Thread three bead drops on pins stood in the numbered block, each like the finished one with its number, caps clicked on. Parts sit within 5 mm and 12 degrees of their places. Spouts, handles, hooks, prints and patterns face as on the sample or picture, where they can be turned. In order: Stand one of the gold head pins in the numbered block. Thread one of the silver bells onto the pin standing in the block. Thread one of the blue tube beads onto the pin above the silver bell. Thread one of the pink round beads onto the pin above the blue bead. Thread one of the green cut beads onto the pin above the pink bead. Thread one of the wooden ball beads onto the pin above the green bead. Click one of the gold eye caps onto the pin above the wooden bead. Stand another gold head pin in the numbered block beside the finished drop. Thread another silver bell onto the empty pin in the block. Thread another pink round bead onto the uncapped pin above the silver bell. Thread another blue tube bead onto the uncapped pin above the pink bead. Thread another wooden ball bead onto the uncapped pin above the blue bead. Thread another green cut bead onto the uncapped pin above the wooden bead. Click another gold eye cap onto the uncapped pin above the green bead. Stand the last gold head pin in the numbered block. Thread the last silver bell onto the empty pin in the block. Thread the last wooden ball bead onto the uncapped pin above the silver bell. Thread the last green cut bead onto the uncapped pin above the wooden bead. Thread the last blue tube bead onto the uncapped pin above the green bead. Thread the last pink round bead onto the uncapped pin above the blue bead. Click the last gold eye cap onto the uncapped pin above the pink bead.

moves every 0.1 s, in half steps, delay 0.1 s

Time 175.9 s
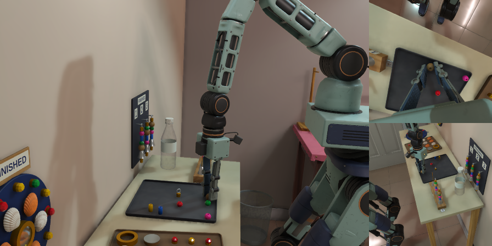C514 R517618506500600500548500412022e541464516

hold
hold
R500484500
R499466502500502500500
R497442517500510500500
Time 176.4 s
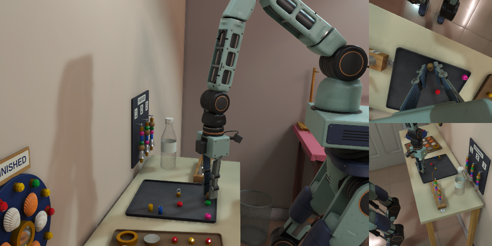C514 R517615506500600500547500412022e543461517

R496426535500520500500
R494418550498528499500
R493422559499534497500
R491428567501536498500
R488436574500538500500
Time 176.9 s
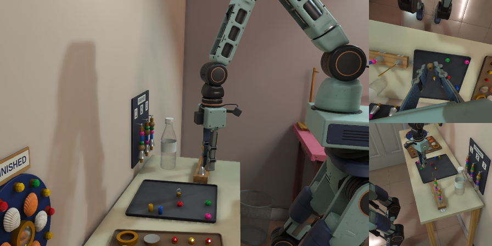C514 R516596518500600500526500403022e554449526

R489446582500538500500
R488456586501536498500
R487466588501536498500
R488474583500532500500e516496535
R491484567500520500500e509500531
